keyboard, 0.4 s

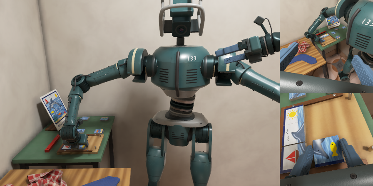R -329 574 1041, 1 69 72, 100 1 -1, 55. L 297 96 783, -82 32 46, 56 32 77, 110. Base. Camera 1425, -1 27 96, 100 3 0

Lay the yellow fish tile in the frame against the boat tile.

R> z15
